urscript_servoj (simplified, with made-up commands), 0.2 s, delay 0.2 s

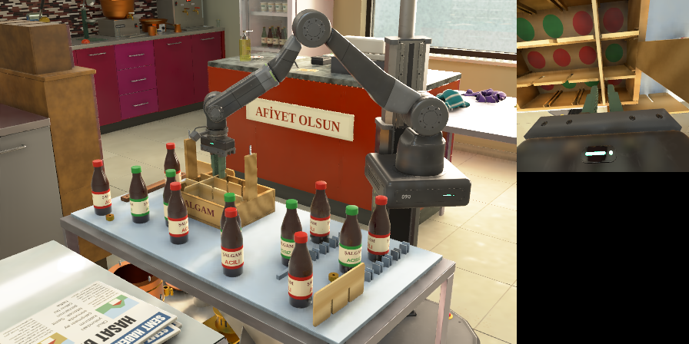R joints 89 60 62 0 59 -45, 1 -631 105, 0 0 -100, -70 -72 0, 18. Torso joints 499. Base. Camera 1703 -574 724, -94 4 -34, 5 100 -2
servoj([1.5594, 1.0425, 1.0757, -0.0029, 1.0213, -0.7849])
rq_move(214)
set_torso([0.499])
set_base([0.000, 0.000, 0.0000])

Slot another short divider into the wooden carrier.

servoj([1.5887, 0.9724, 1.0139, -0.0018, 1.1545, -0.9997])
rq_move(200)
set_base([0.000, 0.000, 0.0001])
